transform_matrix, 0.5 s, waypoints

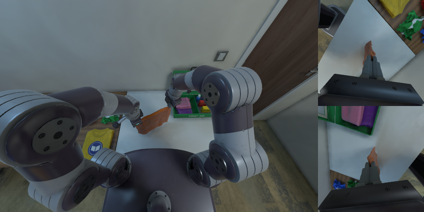R 419 -72 280, 14 9 -99, -86 -49 -17, 4. L 297 135 281, 16 8 -98, 85 49 18, 5. Base. Head 0 54. Camera 14 0 839, 58 0 -81, 0 -100 0
right matrix: 0.498 -0.856 0.142 0.419 -0.867 -0.490 0.087 -0.072 -0.005 -0.166 -0.986 0.280; gripper: 0.004
left matrix: -0.497 0.852 0.163 0.297 0.868 0.490 0.081 0.135 -0.011 0.181 -0.983 0.281; gripper: 0.005
base: 0.000 0.000 0.000
head: 0.001 0.950

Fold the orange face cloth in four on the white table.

right matrix: 0.495 -0.857 0.145 0.421 -0.869 -0.488 0.082 -0.073 0.001 -0.167 -0.986 0.279; gripper: 0.006
left matrix: -0.498 0.853 0.157 0.296 0.867 0.491 0.086 0.136 -0.003 0.179 -0.984 0.281
head: -0.001 0.949
